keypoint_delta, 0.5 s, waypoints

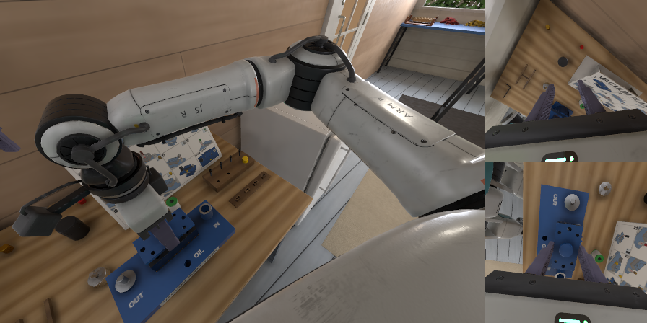R -167 369 151, 0 100 0, -73 0 69, 57. L -454 223 226, 0 100 0, -1 0 100, 54. Base. Camera 1311, 0 72 70, 100 0 0

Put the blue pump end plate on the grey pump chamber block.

R501508499492500507507500494 L500500500 B500500500
